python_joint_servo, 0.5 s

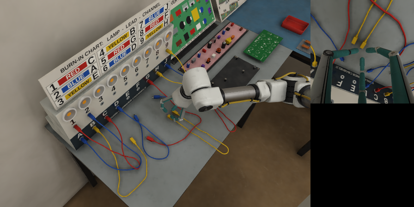R joints 26 47 -44 120 37 -91 -35, 542 -264 57, 31 -3 -95, 9 100 0, 25, tips 0 -19 199, 16 9 200, -16 9 199. Torso joints 452. Base. Camera 266 264 957, 32 -48 -82, -82 -57 1
arm.servo_j([0.459, 0.827, -0.763, 2.093, 0.650, -1.581, -0.602])
arm.gripper.move(0.025)
arm.move_thumb(0.000, -0.019, 0.199)
arm.move_index(0.016, 0.009, 0.200)
arm.move_middle(-0.016, 0.009, 0.199)
torso.move(0.452)
base.move(0.000, 0.000, 0.000)

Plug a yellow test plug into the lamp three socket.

arm.servo_j([0.444, 0.826, -0.774, 2.072, 0.637, -1.549, -0.615])
arm.move_middle(-0.017, 0.009, 0.199)
